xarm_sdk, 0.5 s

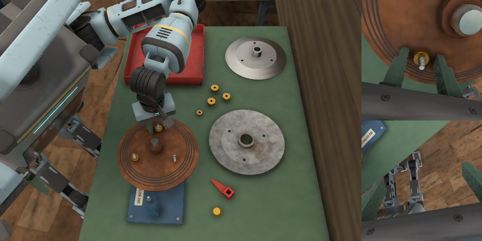R 355 -247 355, 0 0 -100, 0 -100 0, 110. L 382 145 129, 0 -1 -100, -67 -74 0, 37. Base. Camera 712 -211 882, -31 45 -84, 87 49 -6
right.set_servo_cartesian([354.5, -247.0, 355.2, 180.0, 0.0, 0.0])
right.set_gripper_position(850)
left.set_servo_cartesian([382.0, 145.1, 128.6, 179.9, -0.3, -41.9])
left.set_gripper_position(289)
base.move(0.0, 0.0, 0.0)

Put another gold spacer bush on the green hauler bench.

right.set_servo_cartesian([354.4, -247.3, 355.2, 180.0, 0.0, 0.0])
left.set_servo_cartesian([383.5, 146.2, 127.7, 179.8, -0.4, -41.9])
left.set_gripper_position(24)
